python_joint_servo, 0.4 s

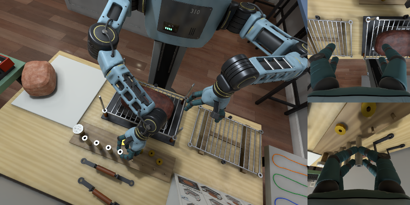R joints 87 11 -108 64 66 -81 22, 615 -137 101, 31 -40 -86, 79 61 0, 0, tips 19 -9 129, 19 6 128, -19 16 131, -19 -15 131. L joints 95 41 -85 105 -84 97 -37, 453 131 253, 1 -1 -100, -20 -98 1, 105, tips 18 61 131, 19 -61 131, -19 -61 131, -19 61 131. Torso joints 701. Base. Camera 741 -85 744, -50 5 -87, -13 98 13
right.servo_j([1.515, 0.191, -1.885, 1.114, 1.145, -1.420, 0.380])
right.gripper.move(0.000)
right.move_thumb(0.019, -0.009, 0.129)
right.move_index(0.019, 0.006, 0.128)
right.move_middle(-0.019, 0.016, 0.131)
right.move_ring(-0.019, -0.015, 0.131)
left.servo_j([1.662, 0.715, -1.476, 1.840, -1.466, 1.686, -0.640])
left.gripper.move(0.105)
left.move_thumb(0.018, 0.061, 0.131)
left.move_index(0.019, -0.061, 0.131)
left.move_middle(-0.019, -0.061, 0.131)
left.move_ring(-0.019, 0.061, 0.131)
torso.move(0.701)
base.move(0.000, 0.000, 0.000)

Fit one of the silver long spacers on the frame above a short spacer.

right.servo_j([1.611, 0.265, -1.802, 1.351, 1.296, -1.753, 0.824])
right.move_thumb(0.019, -0.008, 0.129)
right.move_index(0.019, 0.005, 0.128)
right.move_middle(-0.019, 0.008, 0.128)
right.move_ring(-0.019, -0.007, 0.128)
left.servo_j([1.656, 0.717, -1.481, 1.845, -1.472, 1.679, -0.639])
left.move_middle(-0.019, -0.060, 0.131)
left.move_ring(-0.019, 0.060, 0.131)
torso.move(0.705)
